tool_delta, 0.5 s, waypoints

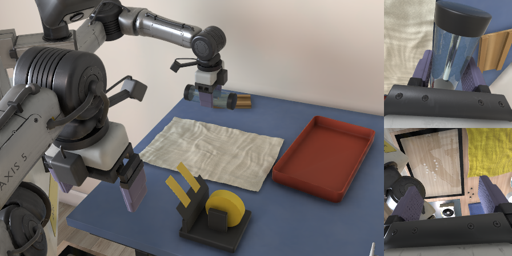R -133 367 452, 8 98 19, 92 0 -40, 94. L 35 588 1118, 2 100 9, 43 -9 90, 49. Base. Camera 669, -2 53 85, 100 3 0

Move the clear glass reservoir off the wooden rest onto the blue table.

R500500500 L495422501504495599490 B500500500
